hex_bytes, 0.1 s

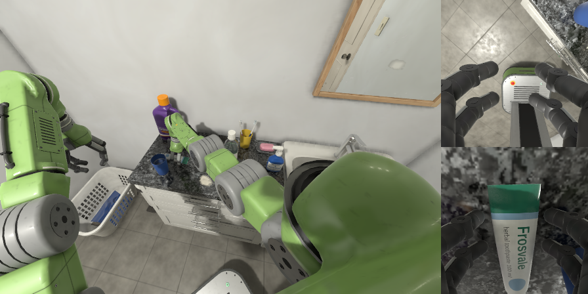R -231 691 589, -10 99 1, -17 0 -99, 60, tips 18 -38 146, 18 38 146, -18 38 146, -18 -38 146. L -430 421 339, 0 100 0, 83 0 56, 36, tips 18 28 147, 18 -24 147, -18 -24 147, -18 24 147. Camera 1518, 0 71 70, 100 0 0

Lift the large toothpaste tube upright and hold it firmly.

80080080080080080086A800800800800800800800800800800800800800800800800800800D1480086A8238007268478007268478008DA847
